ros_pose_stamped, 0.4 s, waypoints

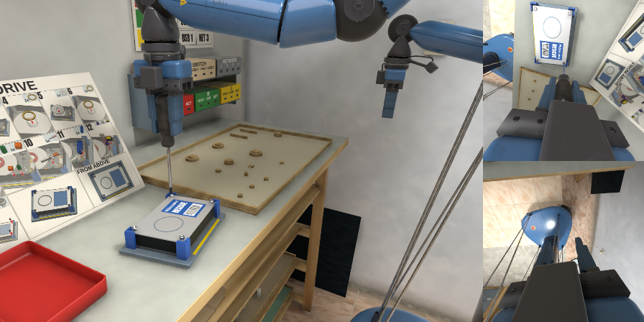R 222 -225 150, 1 0 -100, -5 -100 0, 45. L 642 292 188, -1 0 -100, 100 -2 -1, 30. Base. Camera 300 830 360, 31 -88 -36, -94 -34 2
right_pose: {position: {x: 0.2221, y: -0.2248, z: 0.1502}, orientation: {x: -1.000, y: 0.027, z: -0.004, w: 0.000}}
right_gripper: {position: 0.0455}
left_pose: {position: {x: 0.6415, y: 0.2918, z: 0.1883}, orientation: {x: -0.715, y: -0.699, z: 0.004, w: 0.004}}
left_gripper: {position: 0.0300}
base: {forward: 0.0000, left: 0.0000, turn_left: 0.000}

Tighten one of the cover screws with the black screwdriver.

right_pose: {position: {x: 0.2211, y: -0.2246, z: 0.1504}, orientation: {x: -1.000, y: 0.027, z: -0.004, w: 0.000}}
left_pose: {position: {x: 0.6415, y: 0.2918, z: 0.1863}, orientation: {x: -0.418, y: -0.908, z: 0.005, w: 0.002}}
left_gripper: {position: 0.0002}
base: {forward: 0.0005, left: 0.0000, turn_left: 0.000}
